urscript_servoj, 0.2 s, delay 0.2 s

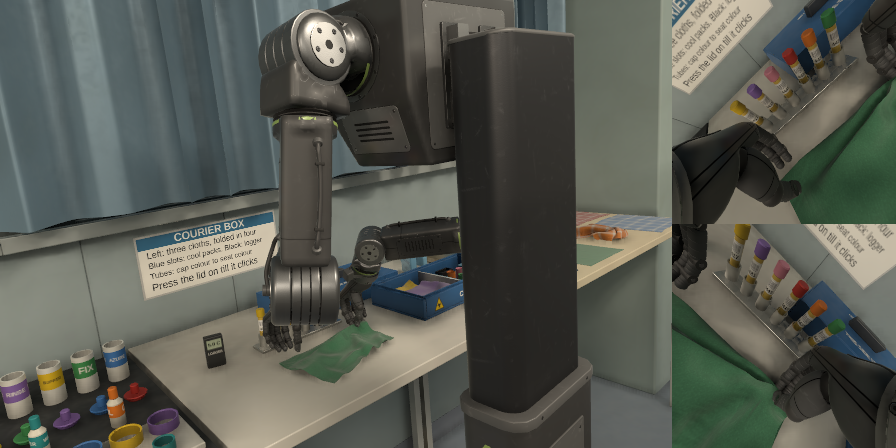R joints -5 14 -35 98 -7 -66 40, 364 -89 25, -21 0 -98, 98 0 -21, 0, tips 15 37 101, 17 50 105, 3 49 104, -11 46 102, -23 47 92. L joints -7 13 -32 101 -8 -65 35, 368 94 38, -18 0 -98, -98 4 18, 24, tips 12 -21 105, 18 -58 105, 3 -57 105, -11 -58 103, -23 -59 92. Torso joints 912. Base. Camera -464 632 473, 76 -63 -19, -65 -75 -10
servoj([-0.0810, 0.2439, -0.6154, 1.7026, -0.1231, -1.1455, 0.7008]) # right
rq_move(255) # right
set_thumb([0.015, 0.037, 0.101]) # right
set_index([0.017, 0.050, 0.105]) # right
set_middle([0.003, 0.049, 0.104]) # right
set_ring([-0.011, 0.046, 0.102]) # right
set_little([-0.023, 0.047, 0.092]) # right
servoj([-0.1194, 0.2279, -0.5568, 1.7546, -0.1326, -1.1337, 0.6079]) # left
rq_move(180) # left
set_thumb([0.012, -0.021, 0.105]) # left
set_index([0.018, -0.058, 0.105]) # left
set_middle([0.003, -0.057, 0.105]) # left
set_ring([-0.011, -0.058, 0.103]) # left
set_little([-0.023, -0.059, 0.092]) # left
set_torso([0.912])
set_base([0.000, 0.000, 0.0000])

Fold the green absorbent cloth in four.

rq_move(254) # right
set_thumb([0.015, 0.048, 0.096]) # right
set_index([0.017, 0.039, 0.101]) # right
set_middle([0.004, 0.045, 0.103]) # right
servoj([-0.2535, 0.3134, -0.5906, 1.9620, -0.2041, -1.0744, 0.5993]) # left
rq_move(154) # left
set_thumb([0.012, -0.017, 0.105]) # left
set_index([0.018, -0.061, 0.105]) # left
set_middle([0.003, -0.062, 0.105]) # left
set_ring([-0.011, -0.062, 0.103]) # left
set_little([-0.023, -0.064, 0.092]) # left
set_base([0.000, 0.000, -0.0001])
